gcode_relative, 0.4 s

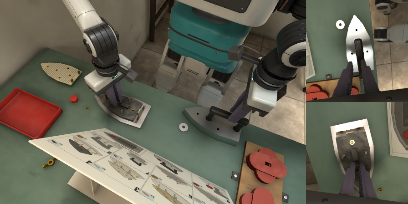R 438 -145 37, 0 0 -100, 98 -21 0, 10. L 327 211 121, 0 0 -100, -99 -14 0, 21. Base. Camera 666 118 580, -46 -24 -86, -52 85 4

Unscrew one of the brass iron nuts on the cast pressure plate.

T1 G91 G1 X0.1 Y0.4 Z0.1 A0.0 B0.1 C-1.1 S6.7
